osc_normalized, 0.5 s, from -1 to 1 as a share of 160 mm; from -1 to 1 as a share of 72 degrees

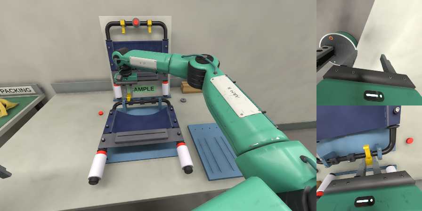R 744 -90 930, -1 0 -100, 26 97 0, 19. L 430 369 893, 0 0 -100, 100 -1 0, 72. Base. Head -22 38. Camera 135 -30 1311, 73 -29 -62, -37 -93 0

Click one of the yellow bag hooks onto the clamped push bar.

[-0.002, -0.005, -0.037, 0.000, 0.000, 0.000, 1.00, 0.000, 0.000, 0.000, 0.000, 0.000, 0.000, -0.31, 0.000, 0.000, 0.000, 0.000, 0.000]
